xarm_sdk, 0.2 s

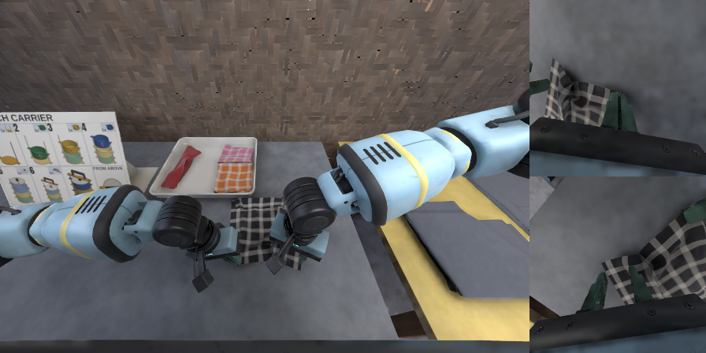R 366 -69 856, 0 0 -100, 42 91 0, 36. L 363 76 828, 1 -38 -93, 0 93 -38, 2. Base. Head 0 46. Camera 197 0 1305, 70 0 -72, 0 -100 0
right.set_servo_cartesian([365.6, -69.3, 856.1, 179.8, -0.2, 155.1])
right.set_gripper_position(280)
left.set_servo_cartesian([363.4, 75.9, 827.7, -157.9, 0.2, -179.7])
left.set_gripper_position(18)
base.move(0.0, 0.0, 0.0)
head.move(0.1, 45.8)

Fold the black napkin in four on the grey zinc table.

right.set_servo_cartesian([364.6, -69.8, 846.1, 179.8, -0.2, 157.3])
left.set_servo_cartesian([363.5, 75.8, 827.6, -157.9, 0.2, -179.6])
left.set_gripper_position(41)
base.move(-0.2, -0.1, 0.0)
